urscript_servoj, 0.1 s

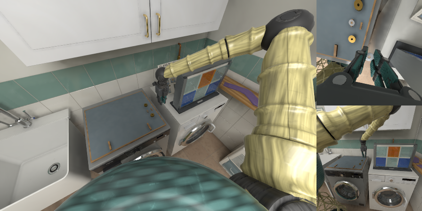R joints 119 32 47 113 -77 -58 46, 681 -117 1012, 3 -1 -100, 37 -93 2, 18. Torso joints 742. Base. Head -8 48. Camera 128 -12 1589, 66 -9 -75, -14 -99 0
servoj([2.0813, 0.5671, 0.8231, 1.9693, -1.3416, -1.0100, 0.8024])
rq_move(213)
set_torso([0.742])
set_base([0.000, 0.000, 0.0000])
set_head([-0.1410, 0.8413])

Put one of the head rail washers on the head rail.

servoj([2.1619, 0.6407, 0.8133, 2.0377, -1.3264, -1.0628, 0.7821])
rq_move(231)
set_base([0.000, 0.000, -0.0002])
set_head([-0.1410, 0.8400])
